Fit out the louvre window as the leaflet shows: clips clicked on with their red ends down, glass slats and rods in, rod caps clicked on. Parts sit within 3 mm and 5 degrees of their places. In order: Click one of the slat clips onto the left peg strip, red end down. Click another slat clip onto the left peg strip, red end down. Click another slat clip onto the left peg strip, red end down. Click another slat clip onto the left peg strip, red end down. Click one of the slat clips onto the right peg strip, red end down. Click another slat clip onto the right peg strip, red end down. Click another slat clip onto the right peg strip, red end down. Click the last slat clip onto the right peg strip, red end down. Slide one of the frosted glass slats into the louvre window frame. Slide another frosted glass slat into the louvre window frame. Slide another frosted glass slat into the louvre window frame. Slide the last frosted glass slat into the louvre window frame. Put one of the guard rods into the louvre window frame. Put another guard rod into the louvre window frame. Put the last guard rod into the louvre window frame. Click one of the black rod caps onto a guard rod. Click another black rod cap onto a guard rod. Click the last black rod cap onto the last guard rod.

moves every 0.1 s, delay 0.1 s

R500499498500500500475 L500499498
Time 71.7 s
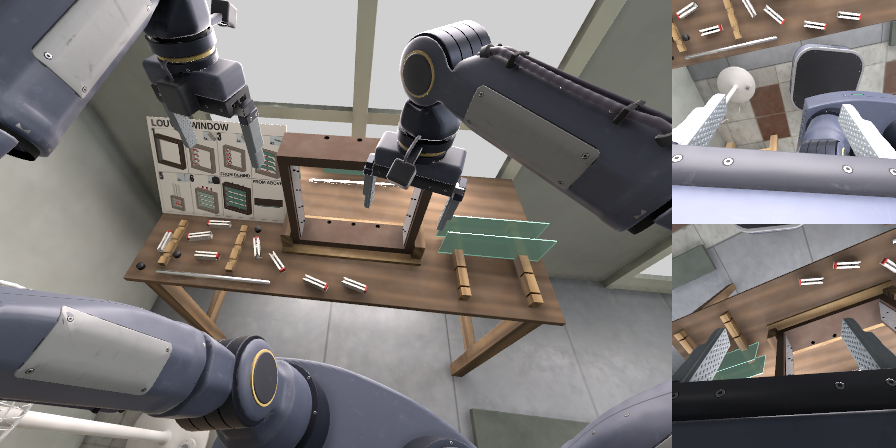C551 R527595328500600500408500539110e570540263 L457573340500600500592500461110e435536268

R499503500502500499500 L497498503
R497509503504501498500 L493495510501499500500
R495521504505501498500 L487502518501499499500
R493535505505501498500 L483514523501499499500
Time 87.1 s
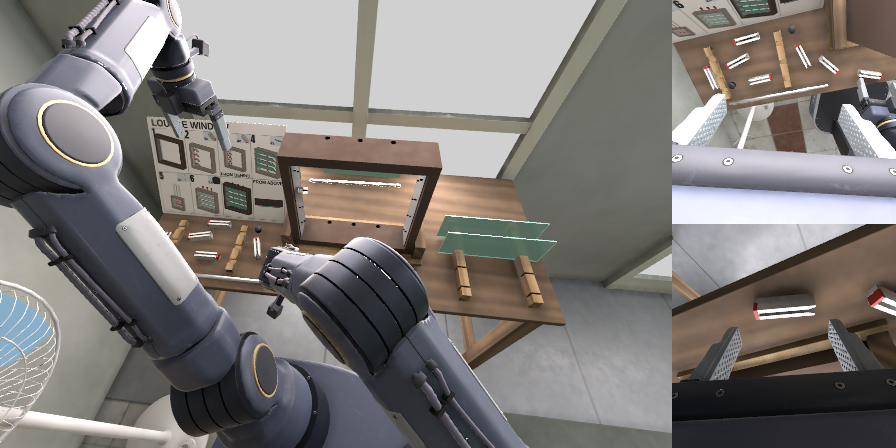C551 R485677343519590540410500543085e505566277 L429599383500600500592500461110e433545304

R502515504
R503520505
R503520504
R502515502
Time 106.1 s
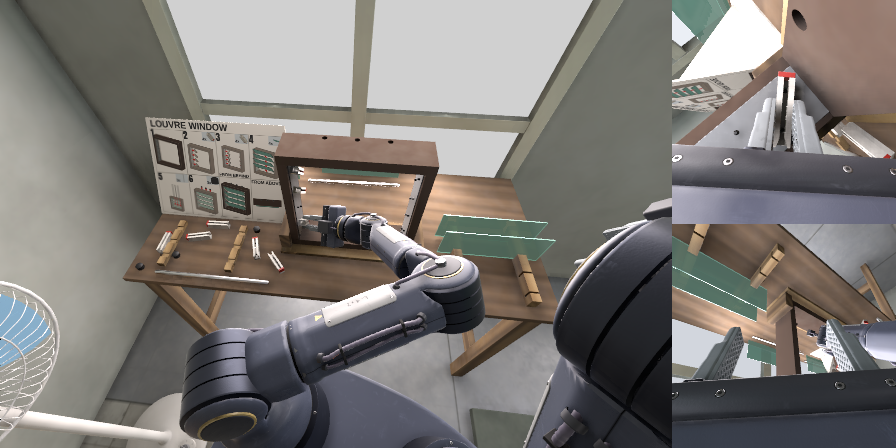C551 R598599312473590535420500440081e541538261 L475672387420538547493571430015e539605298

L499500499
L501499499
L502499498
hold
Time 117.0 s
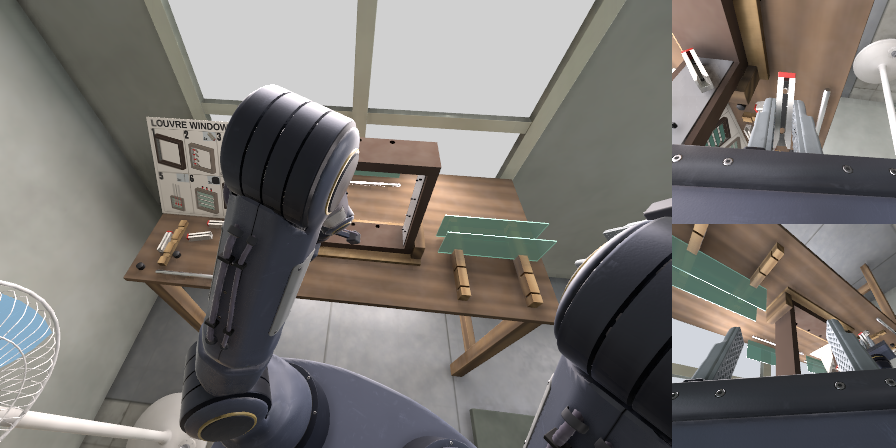C551 R598598312474590535420500440081e542538261 L475659357460588527479519404015e492543298

L513490524512491510500
L512492524513491510500
L510495522513492509500
L508497521513492509500
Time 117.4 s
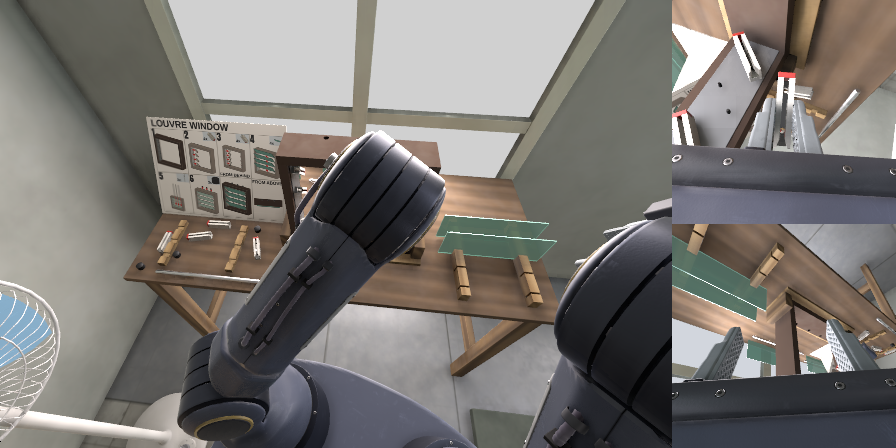C551 R598598312474590535420500440081e542538261 L482655368443575535488534407015e510552295

L506498521513493508500
L504500521514493508500e533538500
L501501519515493509500
L499502518514494508500
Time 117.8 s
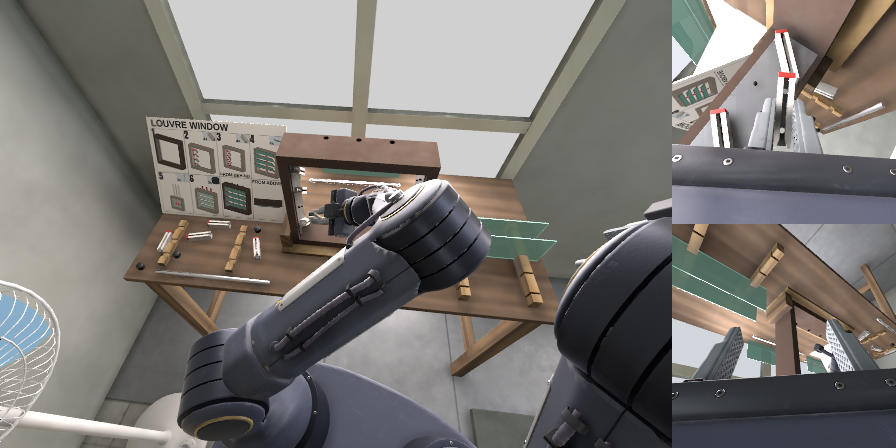C551 R598598312474590535420500440081e542538261 L485654377430559541493551414015e525567295

L495502515512496507500
L491502512511497505500
L490501508509498504500
L489500505507499503500
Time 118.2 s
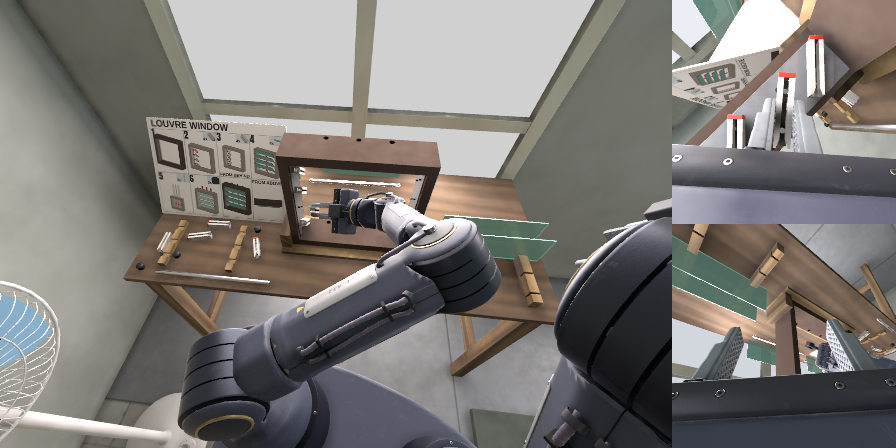C551 R598598312474590535420500440081e542538260 L483655384421543545493566425015e534582296

L493500502
hold
hold
L499499499
hold
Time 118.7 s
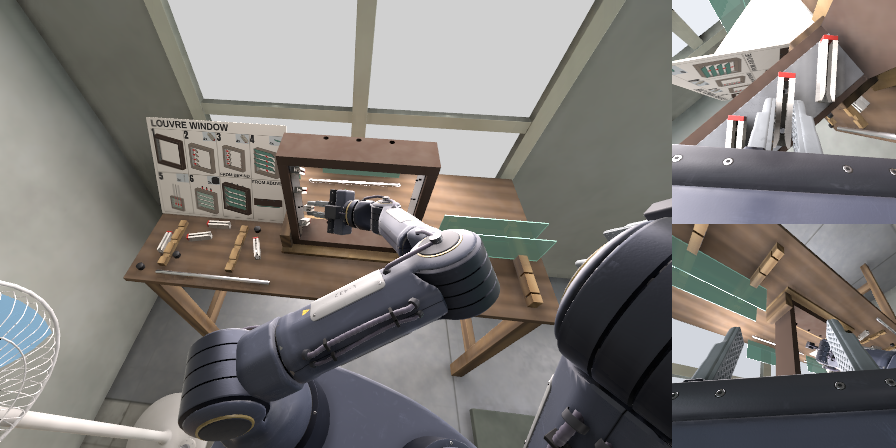C551 R598598312473590535420500440081e542538261 L481655386420538547492570429015e536586296

L498500500501500500500
hold
hold
hold
L496500501500499500500
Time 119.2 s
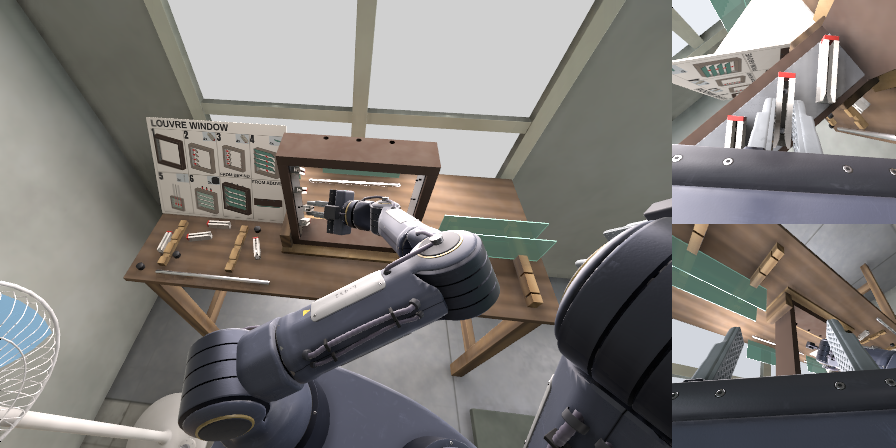C551 R598598312473590535420500440081e542538261 L480656386420537547492571430015e536587296

L493500502
L491500502
L492500500
L490500500
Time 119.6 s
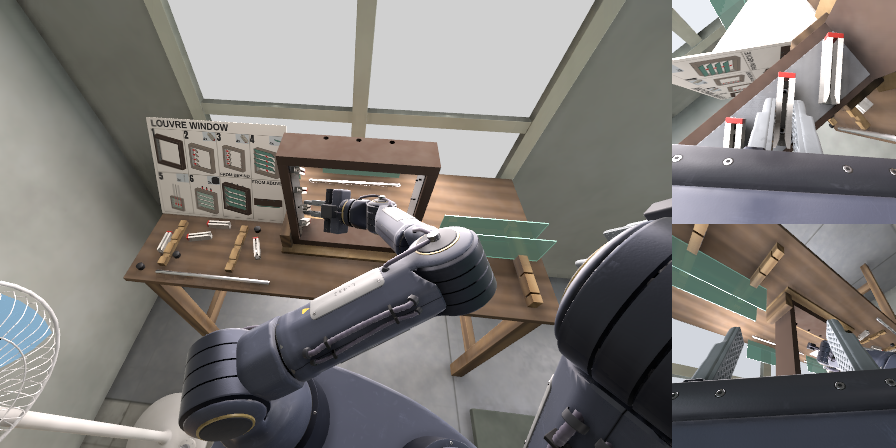C551 R598598312473590535420500440081e542538261 L478656387420537546492571430015e535587298

L487500501
L485501502
L483501502
hold
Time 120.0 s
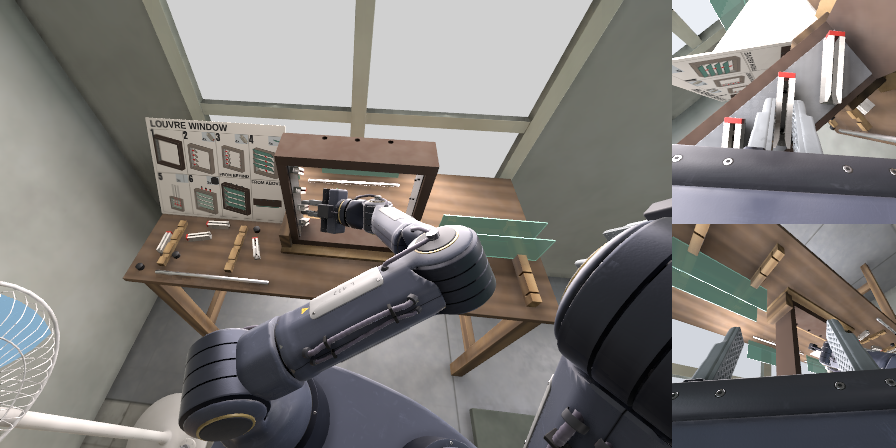C551 R598599312473590536420500440081e541538261 L475656387420538547492571430015e534587298

hold
L492501501
L497500500
L500500499
L501500498
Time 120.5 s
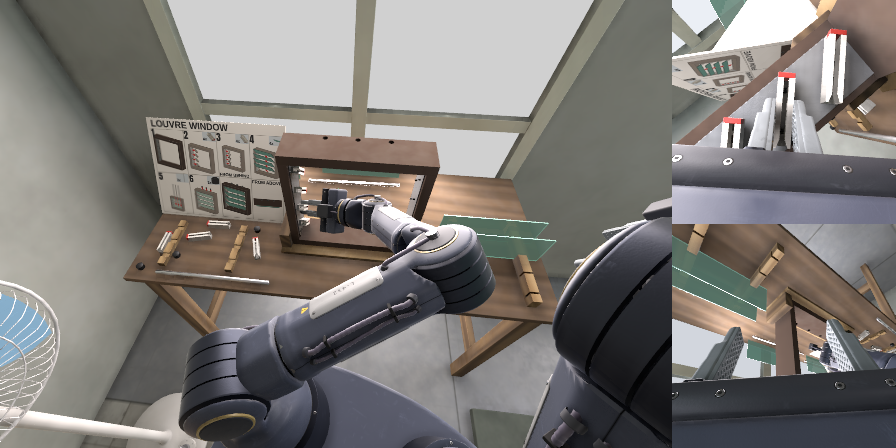C551 R598598312473590535420500440081e541538261 L476656387420538547492571430015e535587298

L501500498
hold
hold
L499500499
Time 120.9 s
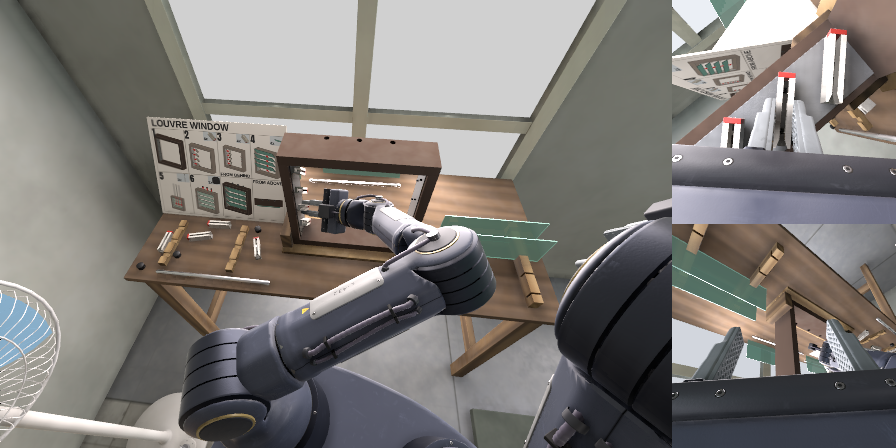C551 R598598312474590535420500440081e542538260 L477656387420537547492571430015e535587298

L497500499499499500512
hold
hold
hold
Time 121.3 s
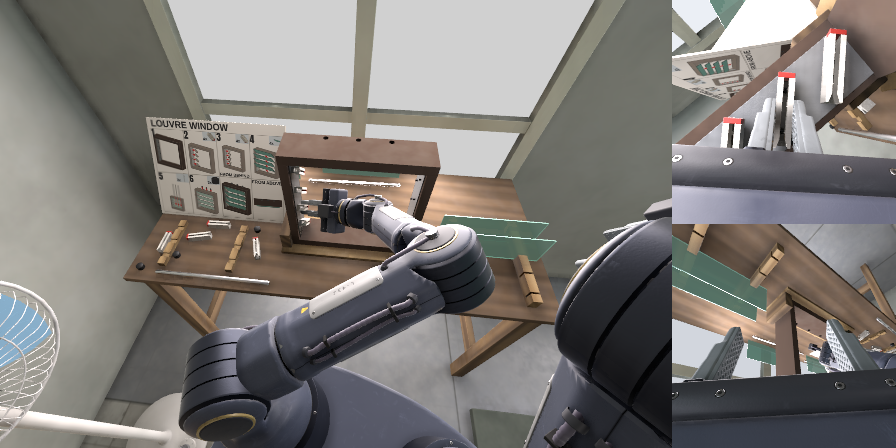C551 R598598312473590535420500440081e542538261 L476656387420537546492571430016e535587298

hold
hold
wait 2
L508497497
L517496493500501500500
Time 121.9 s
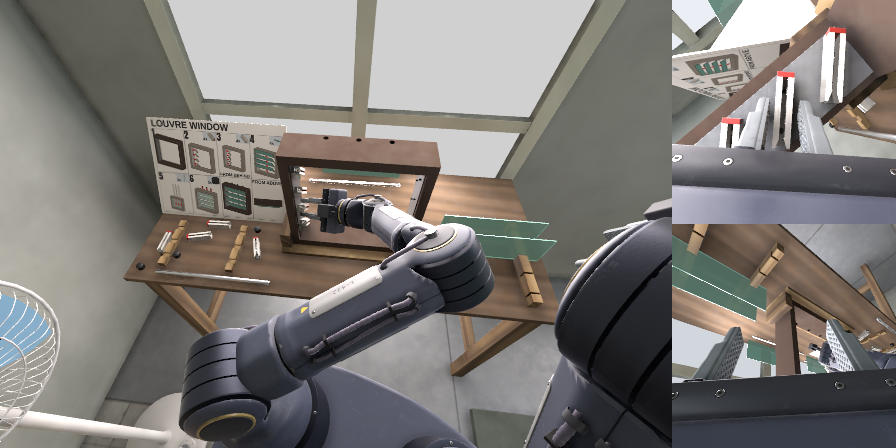C551 R598598312473590535420500440081e542538260 L476656387419538546493570429027e535587298

L519497490496504500500
L514499489491507499500
L508502487488510499500
L502504485487512499500
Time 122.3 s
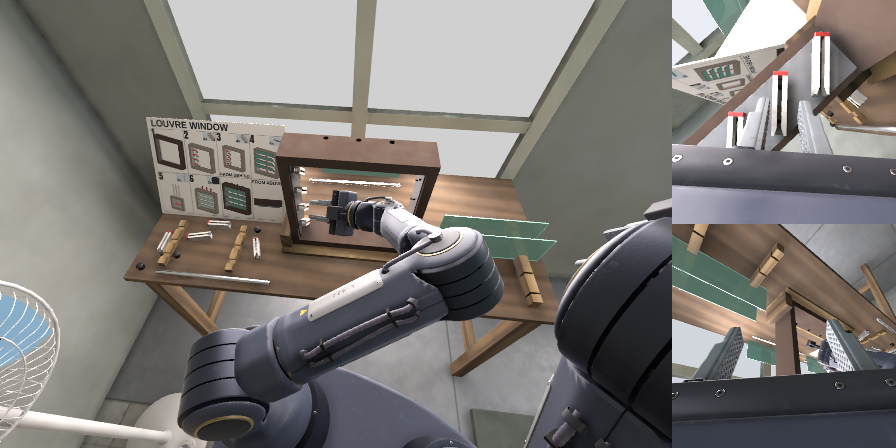C551 R598598312473590535420500440081e542538261 L483655384422541548489566426027e534582294

L498505483486513499500
L494506483486514499504
L491507483487514499500
L489507483488513499500
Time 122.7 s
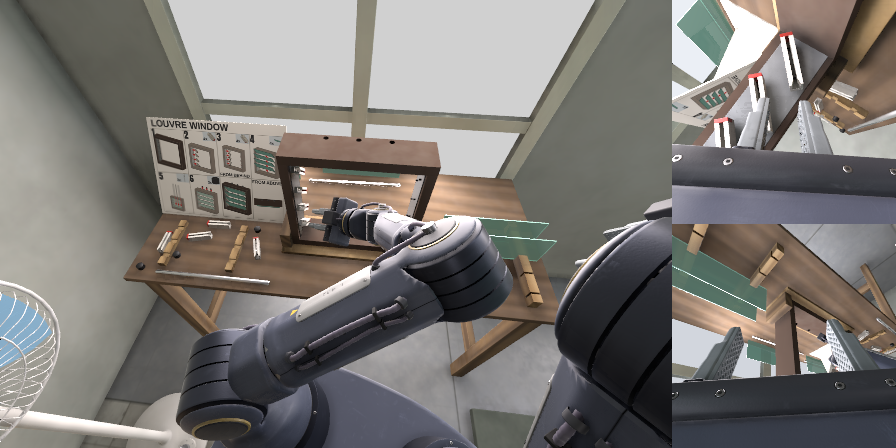C551 R598598312473590535420500440081e542538261 L483657377433552553474549417027e530572290

L488507483488513499500
L486506484488514499500
L483505485488514499500
L480505485488514499500
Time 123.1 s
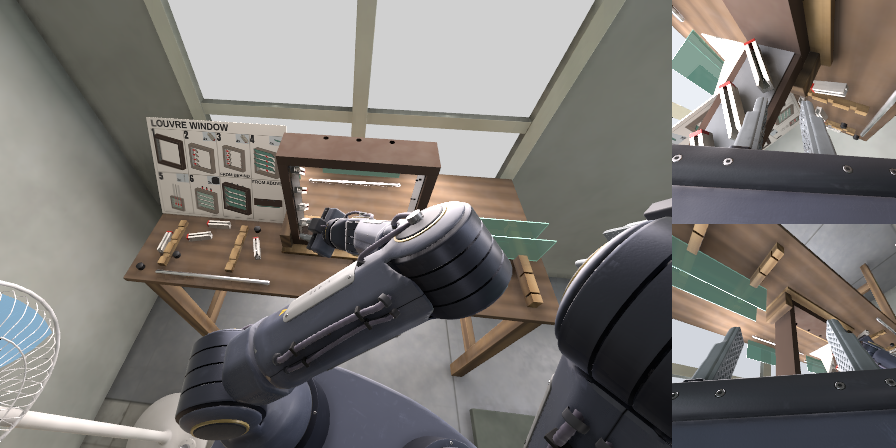C551 R598598312473590535420500440081e542538261 L478661370445563555457534417031e525565288

L477505486488514499500
L475503488489514499500
L471502491489515499500
L468502493490516500500e502508516
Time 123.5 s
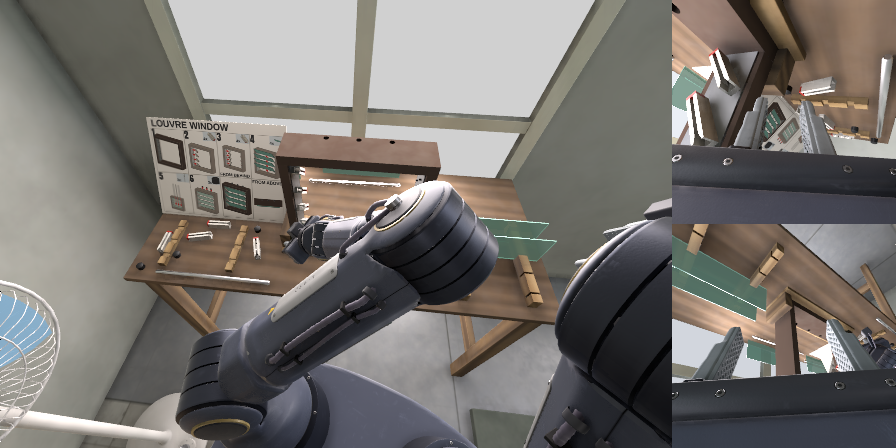C551 R598598312473590535420500440081e542538261 L469663364457573553439521423031e521560290

L467502497492516500500e507518523
L467501501493517501500e506523531
L470503505494517502500e500523537
L471505508495518502500e493523543
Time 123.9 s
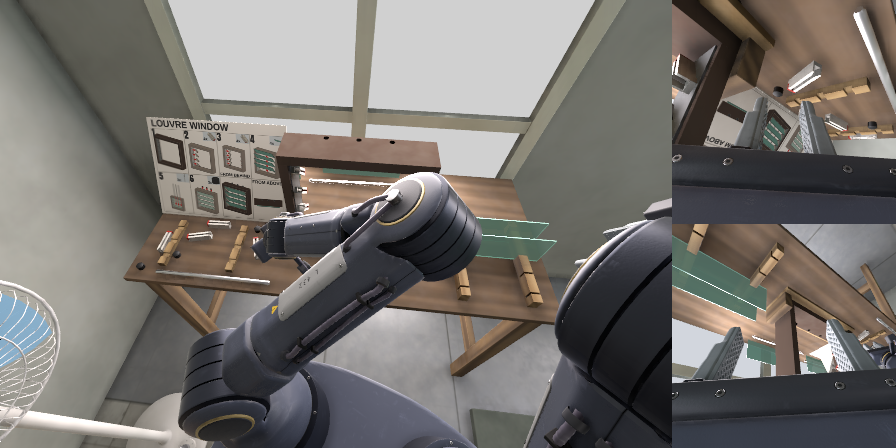C551 R598598312473590535420500440081e542538261 L455664363470580552422511438031e522566300

L474509510496518503500
L479513511496517503500
L484516510496515502500
L489518509497513501500
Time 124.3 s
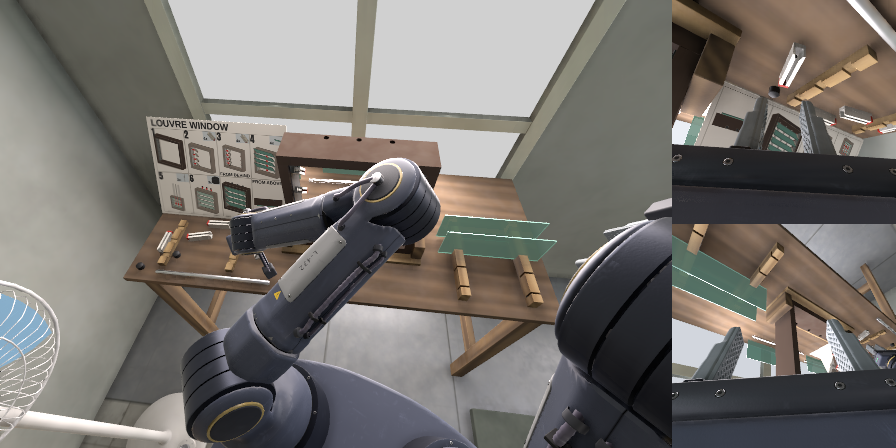C551 R598598312474590535420500440081e542538260 L444667367480583552408503460031e518576318

L494518507498511501500
L497517505499508501500
L499510503500504500500
hold
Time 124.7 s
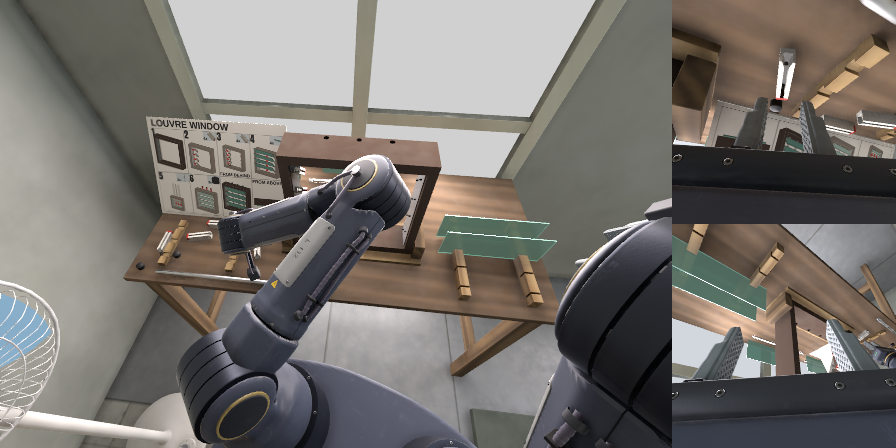C551 R598598312474590535420500440081e542538260 L440676371487585552403500476031e513584329

L500500499500500500500
hold
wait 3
L501499500
hold
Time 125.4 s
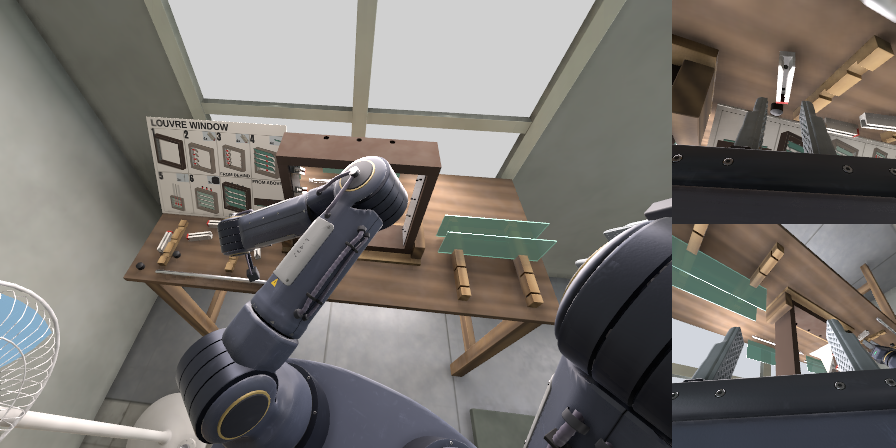C551 R598598312474590535420500440081e542538260 L440677371488585552403500477031e512585330

L500499499
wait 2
L499507502
L498515505
L497520506e499522511
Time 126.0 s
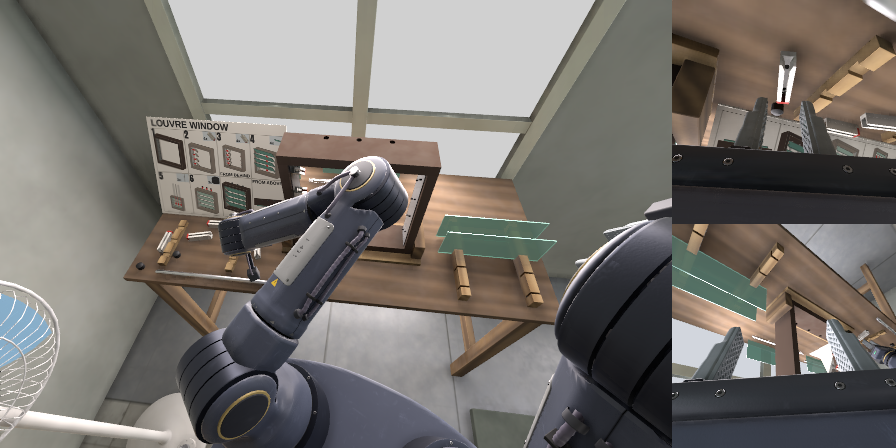C551 R598598312474590535420500440081e542538261 L440678372488585552403500477031e512586331

L498520505e501522509
L499515504
L499509502
L499504500
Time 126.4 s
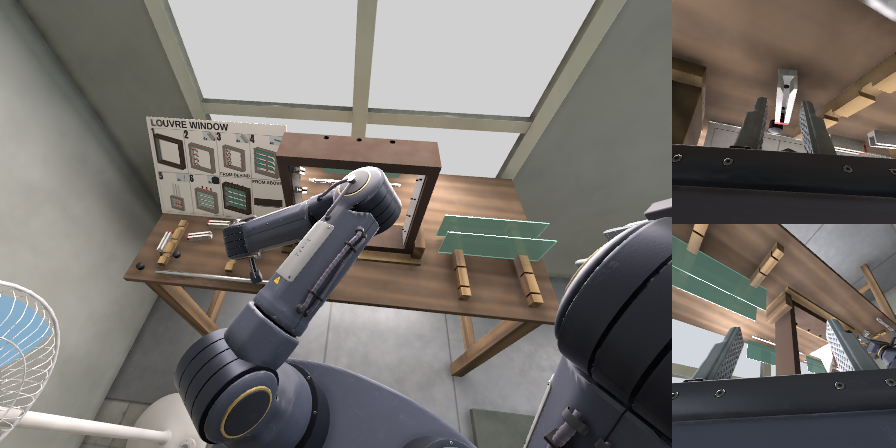C551 R598598312474590535420500440081e542538260 L440686374488585552403500477031e512594334

hold
L500500499
L500500499500500500469
hold
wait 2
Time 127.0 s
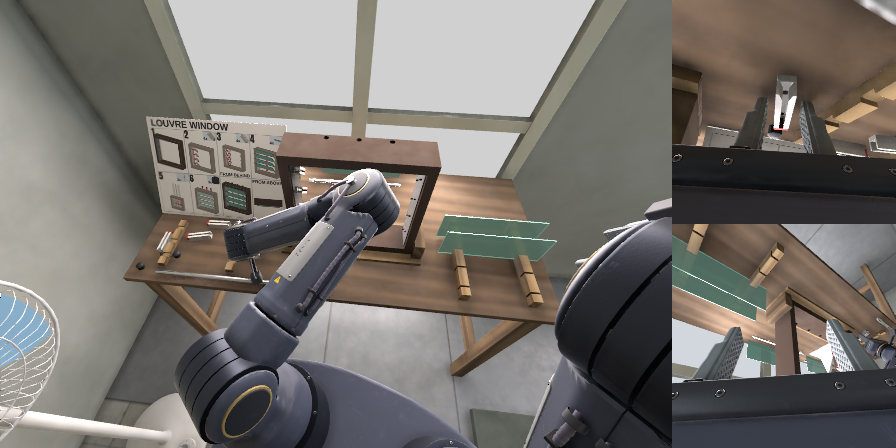C551 R598598312474590535420500440081e542538260 L440687374488585552403500477031e512596335

hold
hold
hold
hold
L500492500
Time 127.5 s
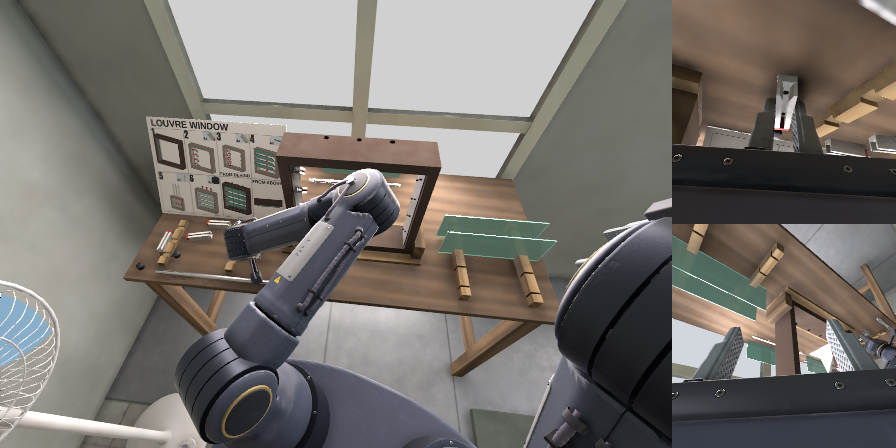C551 R598598312474590535420500440081e542538260 L440687374488585552403500477015e512596335

L501484498500500499500
L508472492500499493500
L516464486500498486500e487452487
L524465480500497483500e488452481
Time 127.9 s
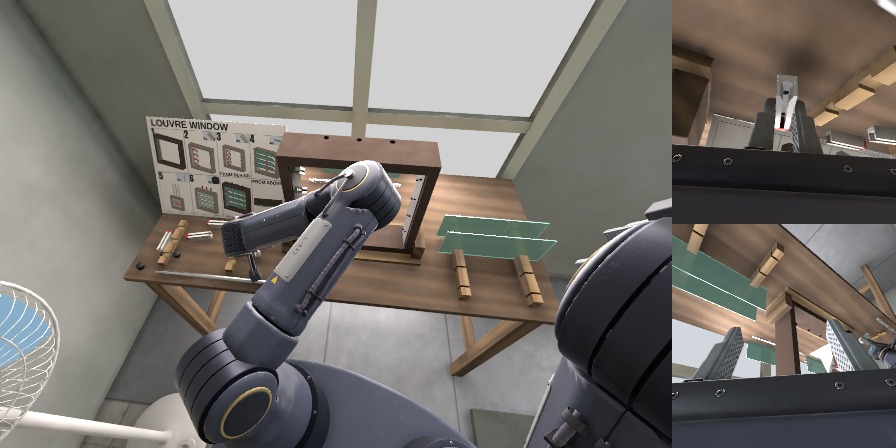C551 R598598312474590535420500440081e542538260 L441680373491585552403504477015e510587332

L531470476499497482500e491454475
L537475475497497482500e494459471
L540478476497497482500e496464468
L542480479497497482500e498469468
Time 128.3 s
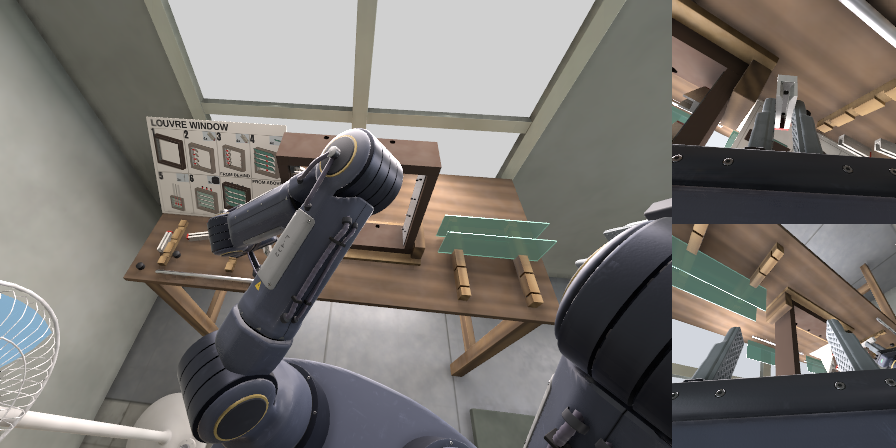C551 R598598312474590535420500440081e542538261 L454667364512586550408529472015e506567322

L545483482496496482500
L546485486495496483500
L547486490495496483500e499482472
L546488496496496483500e500488479
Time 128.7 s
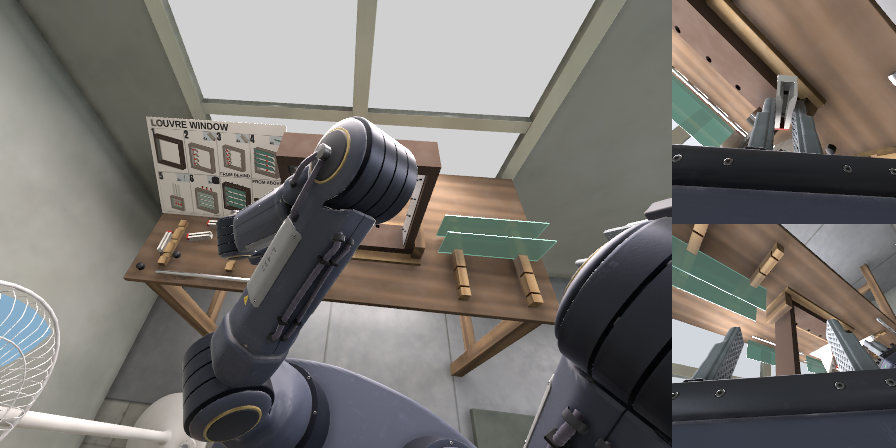C551 R598598312474590535420500440081e542538261 L474659356531583546421550464015e505555307

L545491501496495483500e499492484
L545492506495495483500e498495491
L545493510494496483500e497497498
L543495514494497484500e498501507
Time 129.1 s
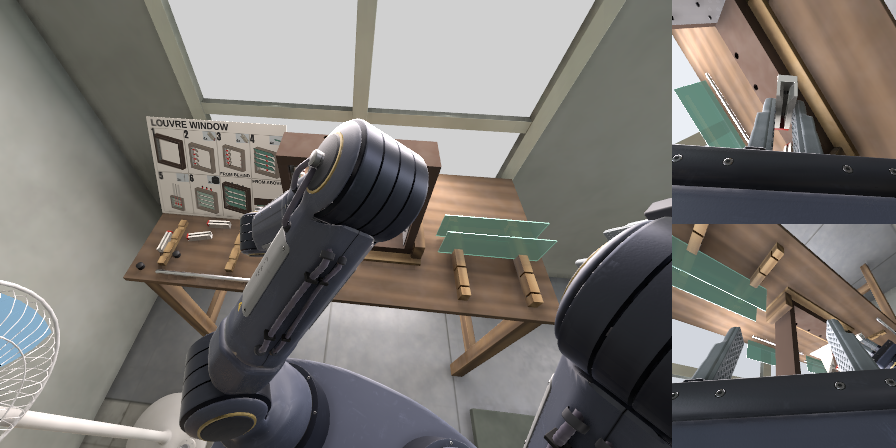C551 R598598312474590535420500440081e542538261 L494655356548576544439565455015e505551300

L541497517495497484500e498505513
L539498519495497483500e498508518
L538499520494498483500e498511522
L536500522493499483500e499514526
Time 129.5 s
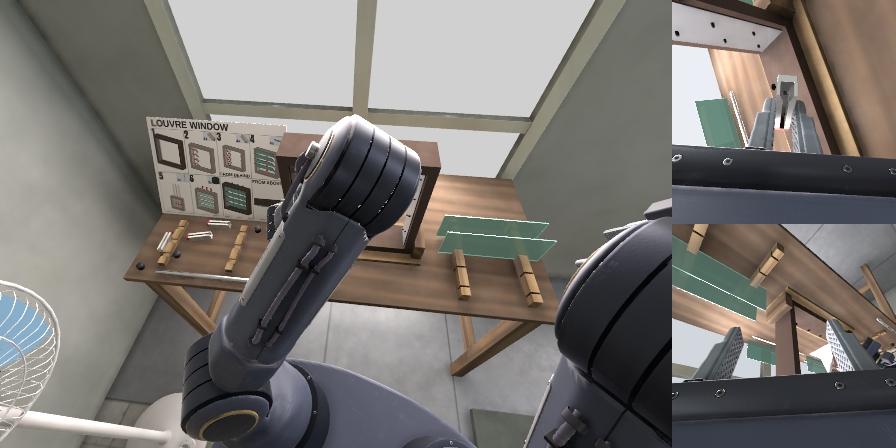C551 R598598312474590535420500440081e542538261 L511654362562568540455572447015e504552304

L534500522493499483500e499517527
L534501521494500483500e499519527
L533501520494501484500e499520526
L528501516494501486500e499518522
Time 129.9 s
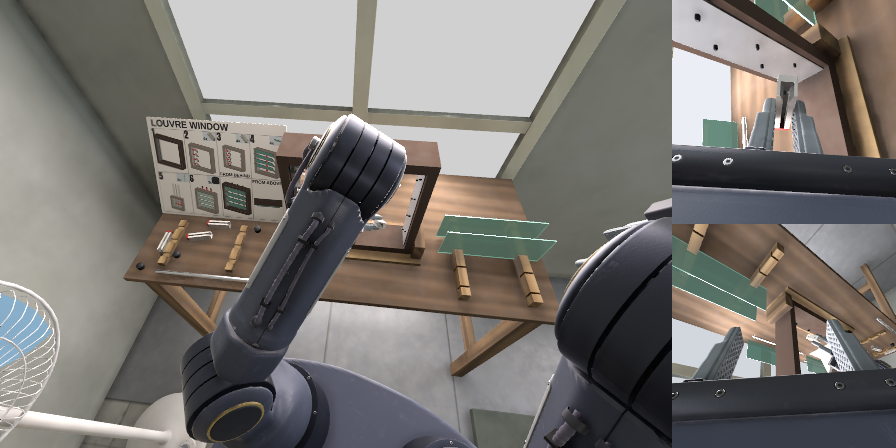C551 R598598312474590535420500440081e542538260 L529655373579552534478575437015e504559315

L523501511494501489500e500516517
L519501506495501491500
L515500503497500493500
L508500501498500497500
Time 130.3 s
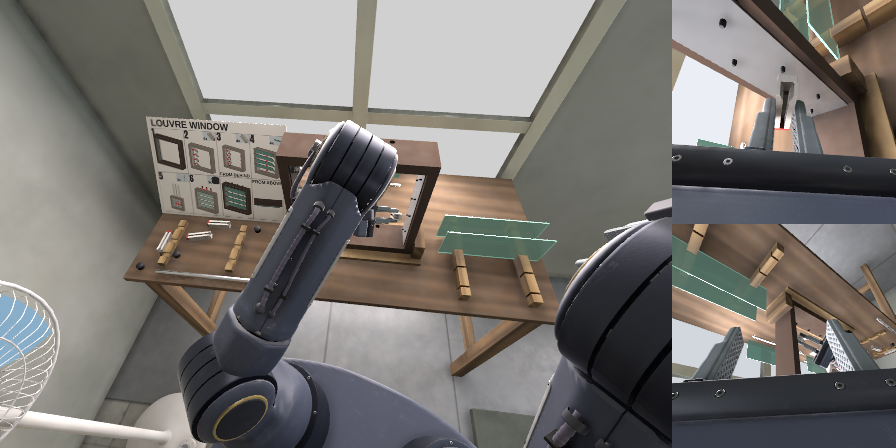C551 R598598312474590535420500440081e542538260 L540655378587540528490571431015e504566323

hold
hold
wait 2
L501500500501500499500
L503501501
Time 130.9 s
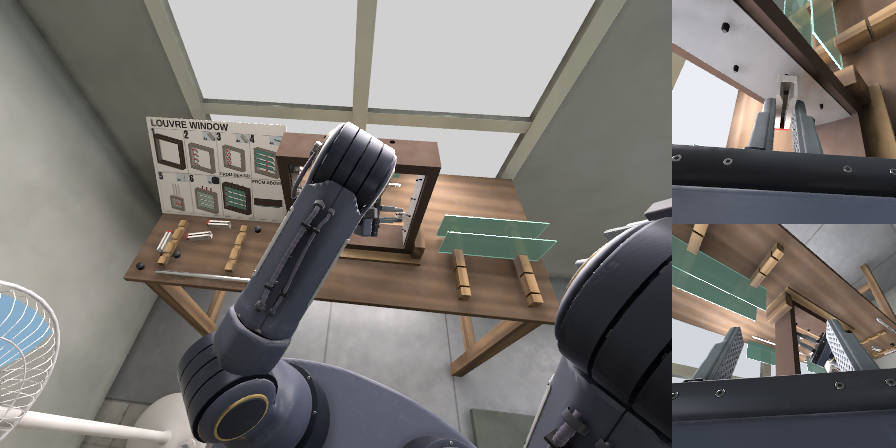C551 R598598312474590535420500440081e542538260 L543655379588538527492570429015e504567323

L505500500
L506499499
L508500498
L511501499
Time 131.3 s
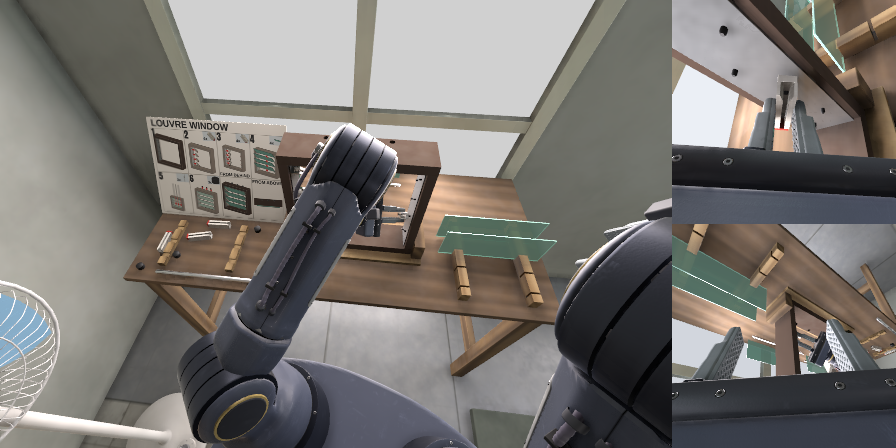C551 R598598312474590535420500440081e542538260 L544655379589537528493571430015e505567324

L514501499500501500500
L515502499
L514502499
L510501500
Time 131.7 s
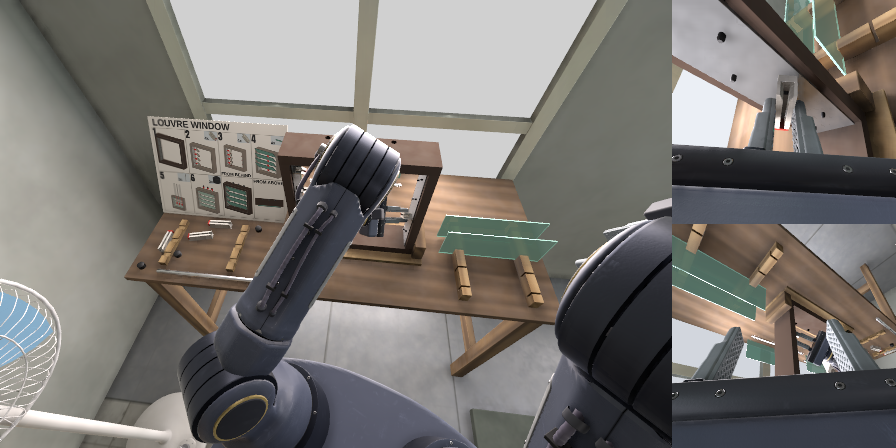C551 R599598312474590535420500440081e543538261 L547655379589537528493571430015e506567323

L505501500
L501500500
L498500500
L496500500
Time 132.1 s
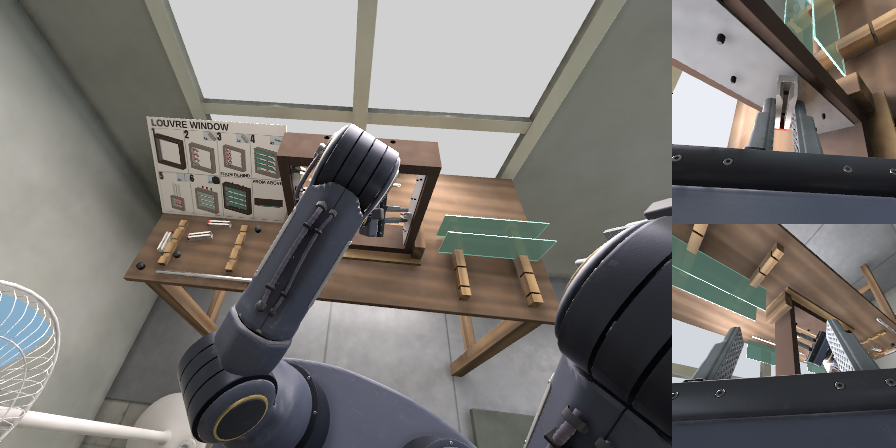C551 R599598312474590535420500440081e542538261 L546655379589537528492571430015e505567323

L496500500
hold
hold
L499500499
L500500499500500500512
